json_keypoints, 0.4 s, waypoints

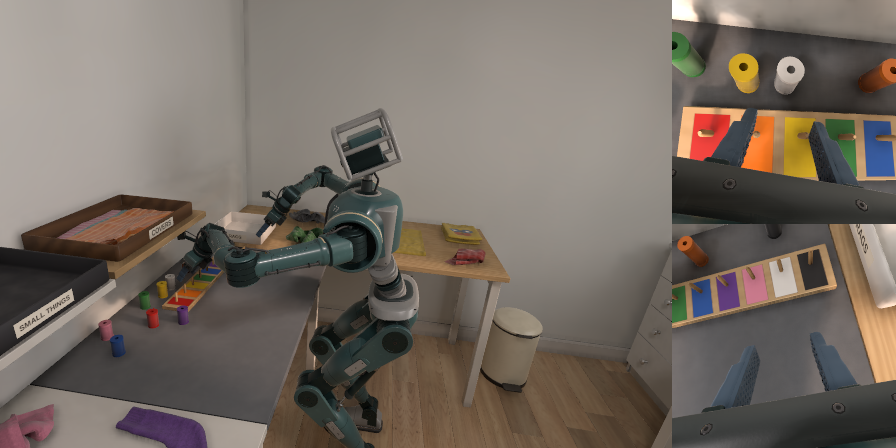R 450 -167 138, 59 1 -81, 0 -100 -1, 52. L 620 136 74, 56 -9 -83, -16 -99 0, 54. Base. Camera -22 1230 732, 11 -93 -35, -99 -14 6
{"right": {"points": [379.5, -168.5, 235.6, 449.5, -130.5, 138.8, 449.9, -203.0, 137.8]}, "left": {"points": [553.3, 146.7, 173.2, 614.3, 99.3, 74.2, 625.9, 172.1, 74.0]}, "base": [0.0, 0.0, 0.000]}

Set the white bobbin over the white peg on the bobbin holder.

{"right": {"points": [379.8, -168.6, 235.6, 449.9, -130.6, 138.9, 449.5, -203.0, 137.3]}, "left": {"points": [566.0, 143.2, 170.7, 627.2, 95.8, 71.9, 639.0, 168.5, 71.7]}, "base": [0.1, -0.6, 0.000]}
